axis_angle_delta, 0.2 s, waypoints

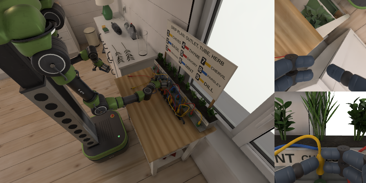R 692 -121 845, 100 0 -6, 1 -100 10, 3, tips 0 -10 126, 12 10 129, -12 10 130. L 271 210 840, 44 -21 -87, -52 73 -44, 17, tips 0 18 130, 12 -17 130, -12 -17 130. Base. Camera 244 -739 1608, 18 62 -77, 92 -38 -9

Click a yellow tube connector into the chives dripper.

right position: 0.0 0.0 -0.2; rotation: -0.74 -0.31 -0.60 0.2; gripper: 0.0; thumb: 0.0 1.3 -0.9; index: 0.0 -1.2 -0.7; middle: 0.0 -1.4 -0.8
left gripper: 1.8; thumb: 0.0 0.0 -0.1; index: 0.0 0.0 0.0; middle: 0.0 0.0 0.0
base: 0.0 0.0 0.0
